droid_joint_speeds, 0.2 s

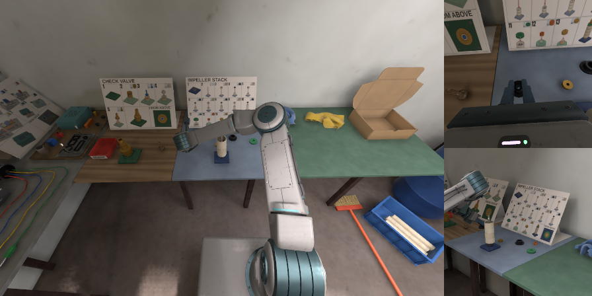R joints 5 69 63 100 55 -65 107, 653 324 884, 75 6 -66, 7 -100 0, 15. Torso joints 514. Camera 3 151 1524, 67 1 -74, 1 -100 0

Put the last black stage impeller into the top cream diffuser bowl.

[0.41, -0.40, 0.24, 0.52, 0.23, -0.09, 0.02, 1.00, 0.006]
